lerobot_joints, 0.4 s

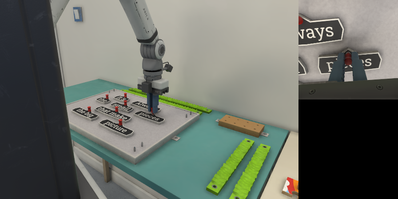R joints 72 35 111 0 34 4, 214 -473 853, 0 0 -100, -97 -24 0, 12. Torso joints 482. Base. Camera -386 -16 1183, 75 -55 -36, -59 -81 0
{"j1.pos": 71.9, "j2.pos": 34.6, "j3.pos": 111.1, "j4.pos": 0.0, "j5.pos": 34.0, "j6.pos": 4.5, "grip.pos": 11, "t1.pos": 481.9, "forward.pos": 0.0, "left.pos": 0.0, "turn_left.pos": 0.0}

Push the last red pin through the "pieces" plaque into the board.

{"j1.pos": 71.9, "j2.pos": 36.7, "j3.pos": 111.1, "j4.pos": 0.0, "j5.pos": 32.0, "j6.pos": 4.5, "grip.pos": 0, "t1.pos": 481.3, "forward.pos": 0.1, "left.pos": 0.0, "turn_left.pos": 0.0}
